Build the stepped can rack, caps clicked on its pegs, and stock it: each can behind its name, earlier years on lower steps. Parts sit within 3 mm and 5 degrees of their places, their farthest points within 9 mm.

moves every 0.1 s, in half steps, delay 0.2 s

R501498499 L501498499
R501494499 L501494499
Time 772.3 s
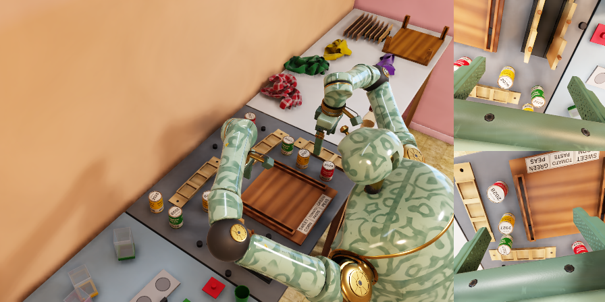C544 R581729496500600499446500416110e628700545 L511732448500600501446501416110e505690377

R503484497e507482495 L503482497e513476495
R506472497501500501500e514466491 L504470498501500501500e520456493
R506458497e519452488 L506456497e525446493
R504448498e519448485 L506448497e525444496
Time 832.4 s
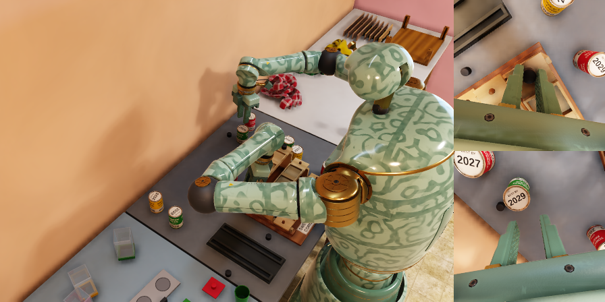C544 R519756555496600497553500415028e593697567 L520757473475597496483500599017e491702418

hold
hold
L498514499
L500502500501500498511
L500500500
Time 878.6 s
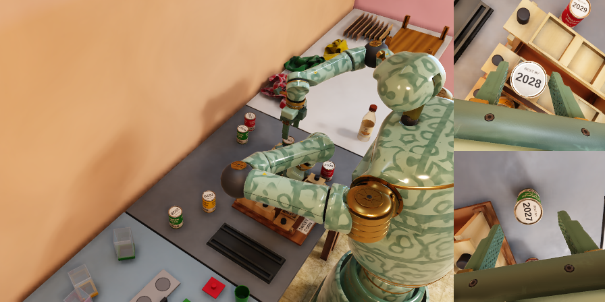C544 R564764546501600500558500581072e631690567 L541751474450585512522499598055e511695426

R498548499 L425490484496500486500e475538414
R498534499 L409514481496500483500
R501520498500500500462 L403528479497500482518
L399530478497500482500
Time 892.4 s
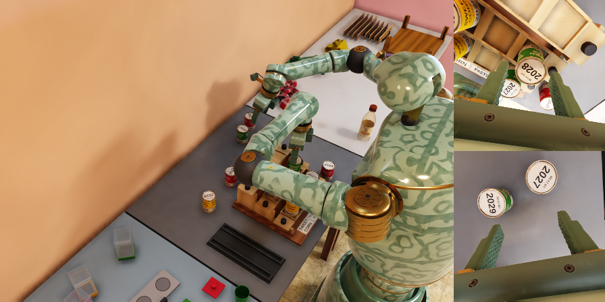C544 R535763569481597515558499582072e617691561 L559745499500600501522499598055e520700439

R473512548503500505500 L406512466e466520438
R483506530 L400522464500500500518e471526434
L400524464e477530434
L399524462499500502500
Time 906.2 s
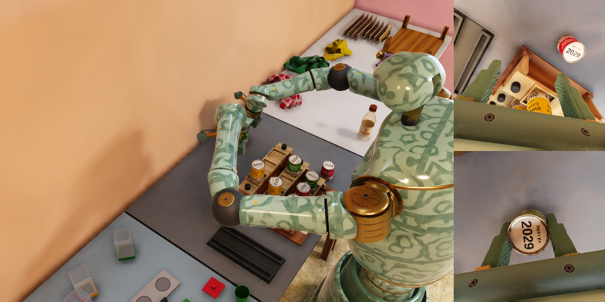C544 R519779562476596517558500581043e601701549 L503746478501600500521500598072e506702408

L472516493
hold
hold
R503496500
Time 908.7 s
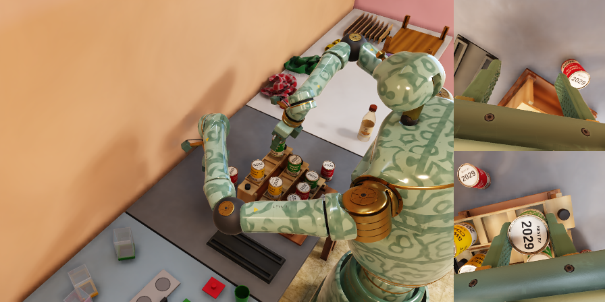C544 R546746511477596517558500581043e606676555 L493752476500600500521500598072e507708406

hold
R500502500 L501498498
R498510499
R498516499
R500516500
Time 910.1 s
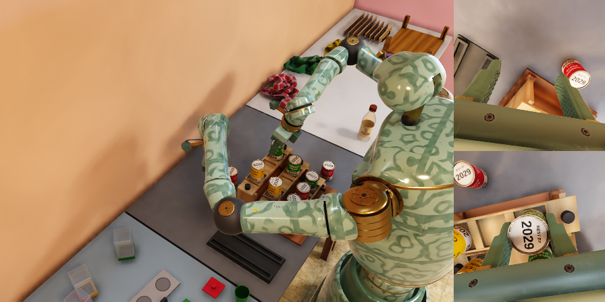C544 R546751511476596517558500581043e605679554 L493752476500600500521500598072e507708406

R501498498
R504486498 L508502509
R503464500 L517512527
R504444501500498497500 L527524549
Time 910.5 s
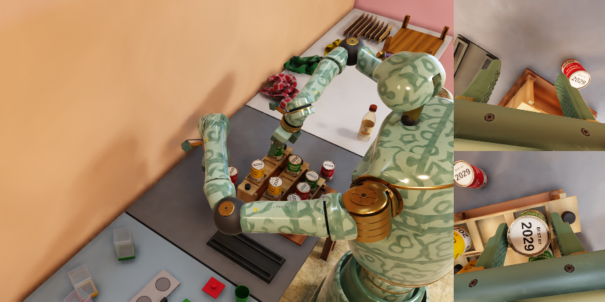C544 R546751511476596517558500581054e605680554 L493752476500600500521500598072e507708406

R511432499496492492500 L539532566
R524440496492490488500 L544536576
R541462498490490487500 L545536577
R560490500490488484500 L540534570
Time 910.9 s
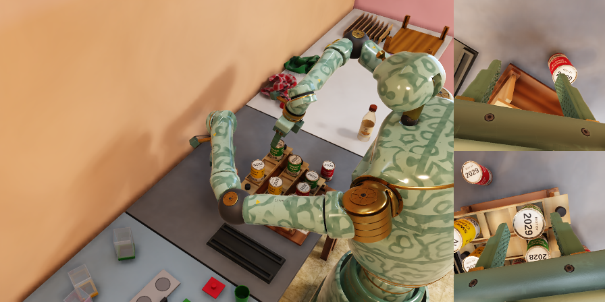C544 R547739511479597514555500583054e607673555 L500758488500600500521500598072e510710415

R577518502490484481500 L532526555
R587538502489482478510 L520516535
R592546502489482475500 L508506515
R594550500489482475500
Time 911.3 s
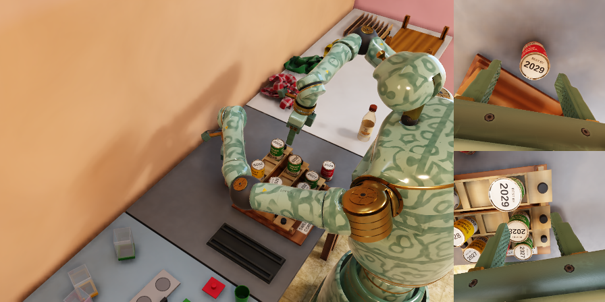C544 R561739511490599505546500589054e615672559 L507764501500600500521500598072e517713429

R594550500491480474500
R594548503491480474500
R588544503492482475500
R577538502494486479500e522512508
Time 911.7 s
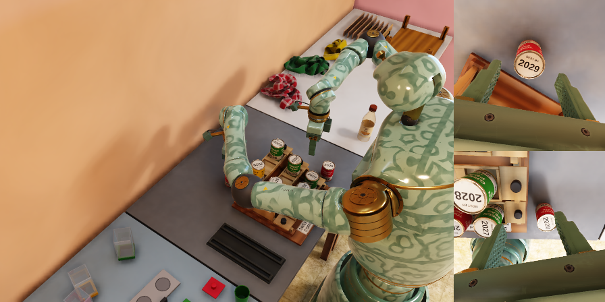C544 R581750511509600497533500594064e624678564 L508765502500600500521500598072e519713431

R562530500496488483500
R538518501499492489500
R518506500499496494500
hold
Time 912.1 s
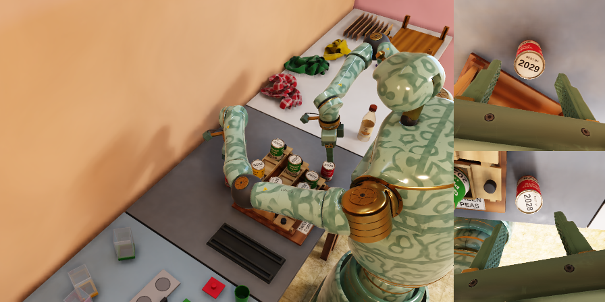C544 R597758512523597494523500597064e630681566 L508765502500600500521500598072e518713431

hold
hold
L500518500
L500536500
R500500500 L502546501
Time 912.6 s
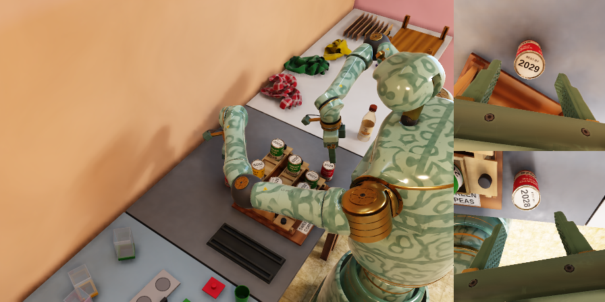C544 R598758512525597494522500598064e630682567 L508765502500600500521500598072e518713431

L500546500
L501540498
L501526498
L502514501
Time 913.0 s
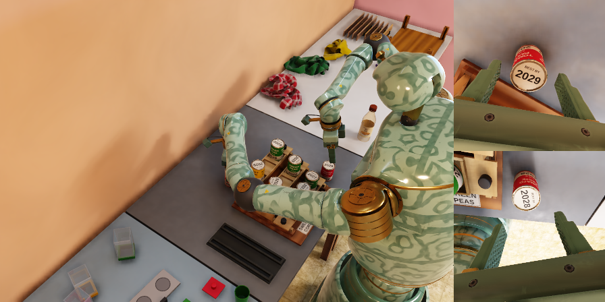C544 R598758512524597494522500597064e630682567 L508774502500600500521500598072e521718432

hold
hold
L501498498500500500462
hold
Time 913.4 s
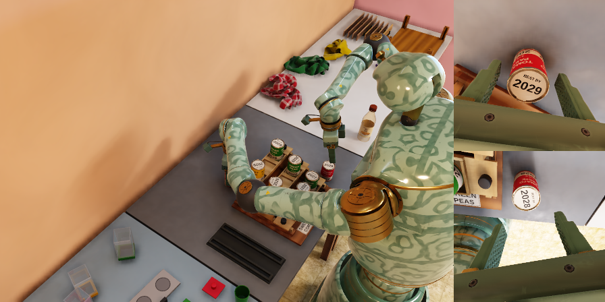C544 R598758512524597494522500597064e630682567 L508778502500600500522500598072e522719432

hold
hold
L498494499500500500490
L498476499500498500490
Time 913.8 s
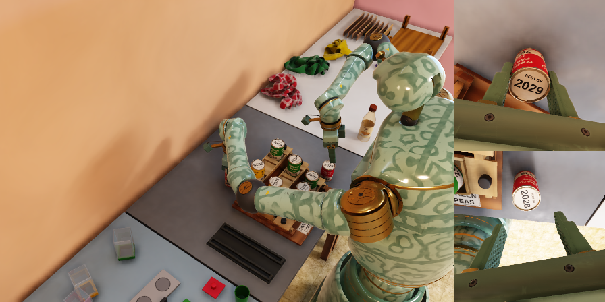C544 R598758512524597494522500597064e630682567 L508778502500600500522500598043e522719432

L500454500500494500500
L503426500500490500500
L503404500500488500500
L504392498500486500500
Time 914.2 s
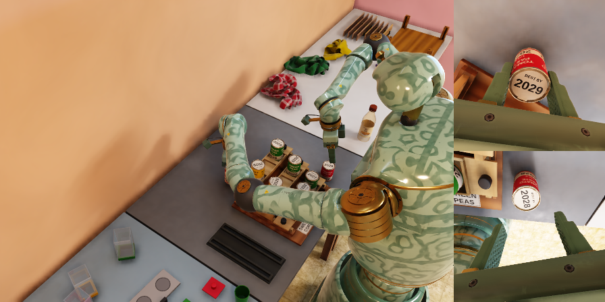C544 R598758512524597494522500597064e630682567 L508772502500600500519500598044e521718431

L508390496500484500500
L524394494500484500500
L539398491498484499500
L560412487498482499500
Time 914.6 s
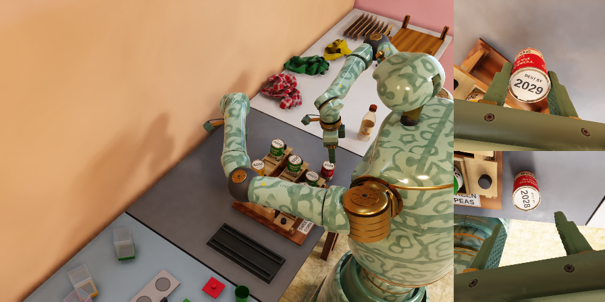C544 R598758512525597494522500597064e630682567 L509749502500600501508499600044e516707431

L578428484500482500500
L589458480500484500500
L589486480498486499500
L575522485498486499500
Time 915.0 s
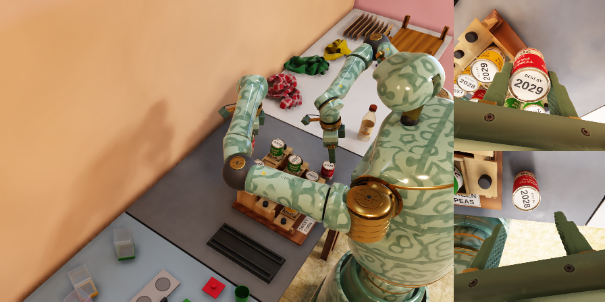C544 R598758512525597494522500597064e630682567 L523733500499600501495499600044e512694430

L556548489498488499500
L534558494498490499500
L515550497501492498500
L506528499501494498500
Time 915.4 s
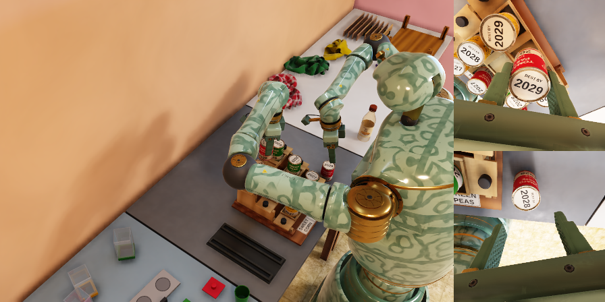C544 R598758512524597494522500597064e630682567 L537739497500600500486500599044e512693430

L501508498
hold
hold
L501504498
L501510498e503516500
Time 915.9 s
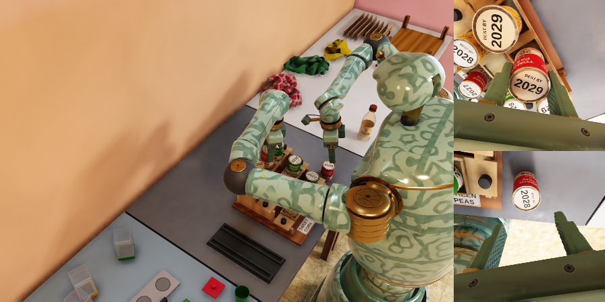C544 R598758512524597494522500597064e630682567 L538745497500600500482500598044e513698430

L501514498
L503516500
L503516500
L501514498
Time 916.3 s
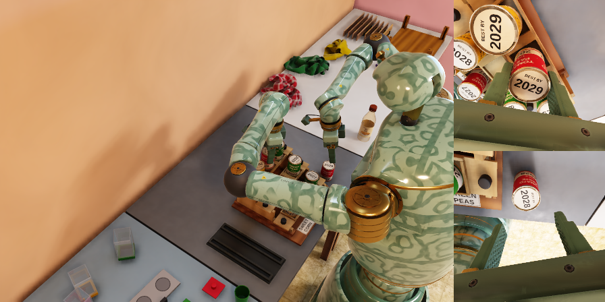C544 R598758512524597494522500597064e630682567 L538747497500600500482500598044e513701429

hold
hold
hold
L500502500500500500511
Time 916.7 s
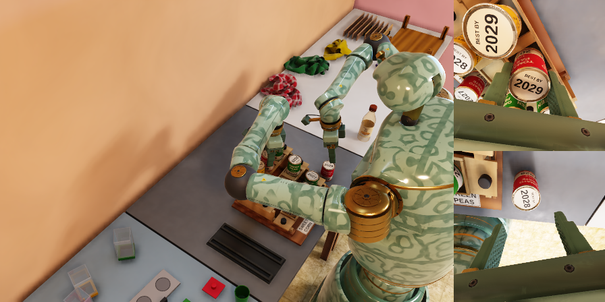C544 R598758512524597494522500597064e630682567 L538750497500600500482500598044e514703429

hold
hold
hold
R500508500 L501488498
R498526499 L501466498
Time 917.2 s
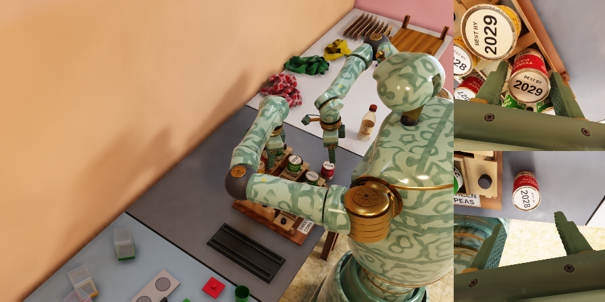C544 R598758512524597494522500597064e630682567 L538750497500600500482500598055e514703429

R498544499 L497448497
R498558499 L487442494
R497562500500502500500 L469452484
R498558499 L445470475
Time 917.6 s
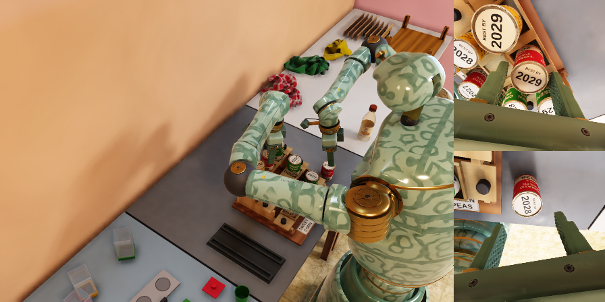C544 R597764512525597494522500598064e629685566 L538744497500600501482499598055e513698429

R498546499 L424484466
R498534499 L414490460
R500520500500500500470 L410492459500500500525e483508449
L408492457e486510452
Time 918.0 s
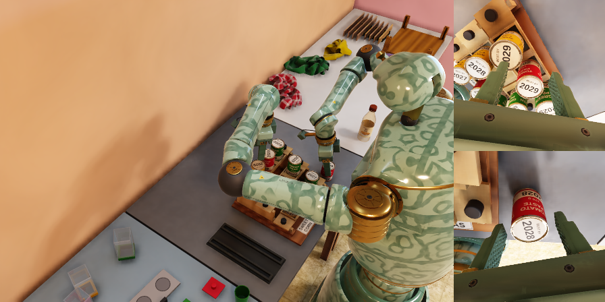C544 R597776512525597494523500597064e626693565 L527737492500600501482499598055e509693423

R501500498 L410492459
L414492460
L423492464
L439494470
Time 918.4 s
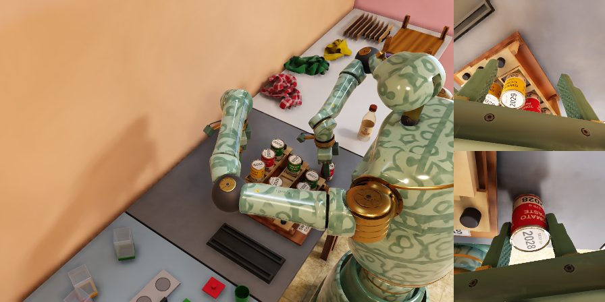C544 R597779512525597494523500597043e626694565 L507735483501600501482499598080e506695412

L463496482
L485496493
R500488500
R500468500500498500500
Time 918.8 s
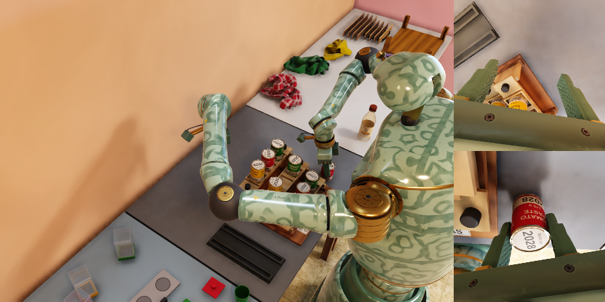C544 R597779512525597494523500597043e626694565 L494734476501600500482500598080e505695407

R497440497500494500500
R491414492500490500500
R480404486500488500500
R470402480501488498500 L501500498
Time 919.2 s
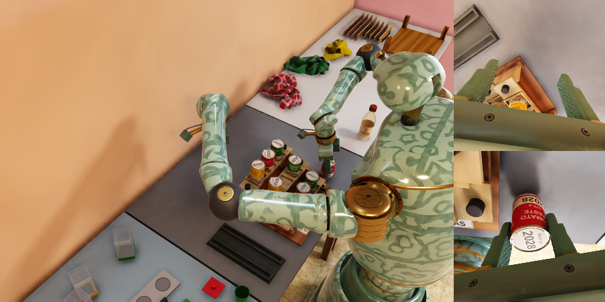C544 R597772512525597494521500598043e626690565 L493734476500600500482500598080e504694407

R456408474501488498500
R443414465500486500500
R435422459500486500500
R429428457500488500500
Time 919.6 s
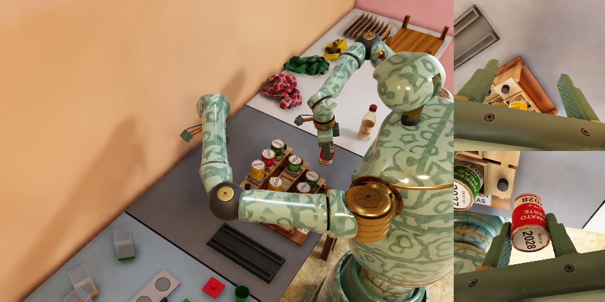C544 R590752508525597497512500599043e620678563 L493734476500600500482500598080e504695407

R425434456500488500500
R423438454499488502500
R422450453499488502500
R425472456499488502500
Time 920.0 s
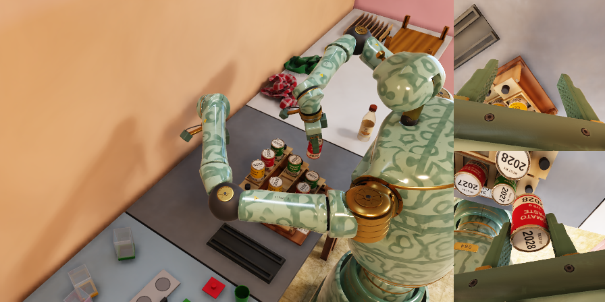C544 R574736499526597500503500600043e607669553 L493734476500600500482500598080e504695407

R434506461500490500500
R449544471500490500500
R466574482500490503500
R482592490500490503500
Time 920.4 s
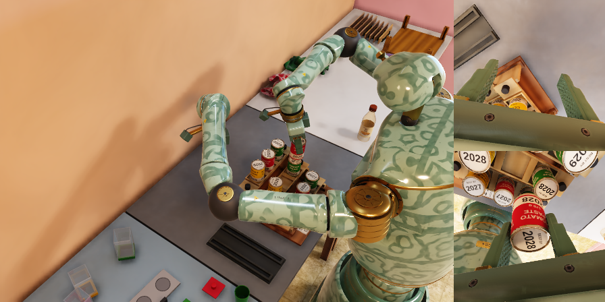C544 R558730490526597501494500600043e594665540 L493734476500600500482500598080e504695407

R493592496499490502500
R497576500499492502500
R502546501502494501500
R503520500
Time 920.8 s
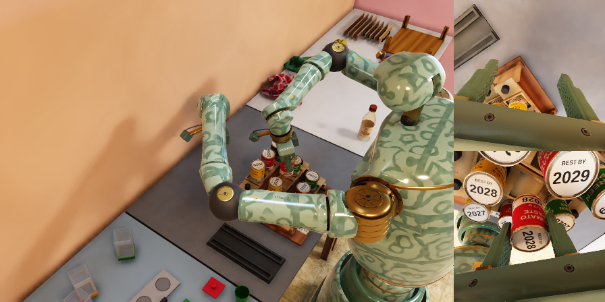C544 R553748487525597503486500599043e588675536 L493734476500600500482500598080e504695407

hold
hold
hold
R500500500
